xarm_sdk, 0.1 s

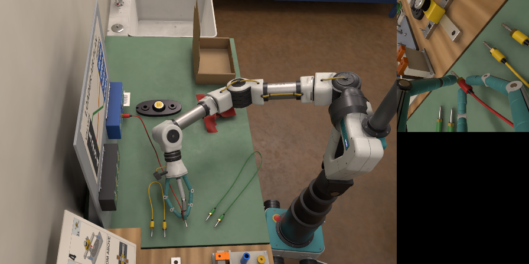R 582 213 55, -26 69 -67, 23 -63 -74, 15, tips 0 -18 200, 11 5 200, -11 5 200. Camera 591 759 1314, -3 -59 -81, -100 -6 7
arm.set_servo_cartesian([581.6, 212.5, 54.7, -132.2, 0.1, 20.4])
arm.set_gripper_position(75)
arm.move_thumb(0.0, -18.0, 200.0)
arm.move_index(11.2, 5.4, 199.8)
arm.move_middle(-10.9, 4.9, 199.8)

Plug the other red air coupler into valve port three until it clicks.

arm.set_servo_cartesian([590.6, 205.5, 97.1, -132.1, 0.2, 9.2])
arm.set_gripper_position(0)
arm.move_thumb(0.0, -18.1, 199.3)
arm.move_index(1.2, 4.3, 196.7)
arm.move_middle(-1.0, 4.2, 196.9)
